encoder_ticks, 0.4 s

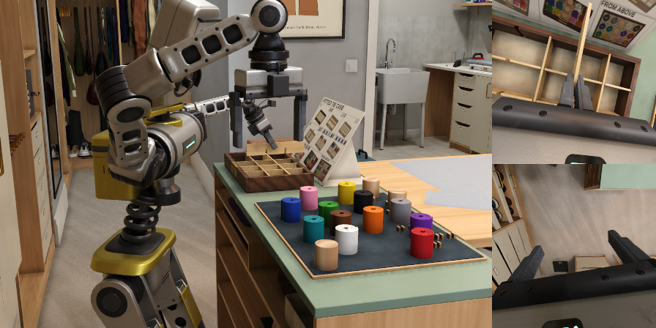R joints 163 51 -139 72 -56 115 -115, 378 -413 390, 0 0 -100, 81 59 0, 110. L joints 98 123 -88 89 -89 68 -9, 227 707 127, 48 22 -85, 44 -90 1, 4. Torso joints 427. Base. Camera 532 -1431 602, -18 95 -24, 98 19 -1
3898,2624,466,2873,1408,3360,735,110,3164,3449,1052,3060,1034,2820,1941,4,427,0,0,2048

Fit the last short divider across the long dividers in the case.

3898,2625,466,2875,1407,3358,736,110,3209,3397,1061,2765,1088,2875,1671,0,428,0,0,2048
